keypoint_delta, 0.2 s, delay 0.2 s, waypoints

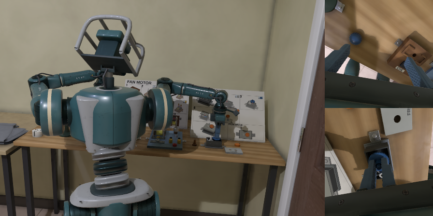R 314 504 1381, 0 100 -1, -7 -1 -100, 12. L -305 424 1433, 0 100 0, 96 0 29, 110. Base. Camera 1390, 1 26 97, 100 -5 0

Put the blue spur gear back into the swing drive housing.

R500509500499500488501500512 L500500500 B500500500
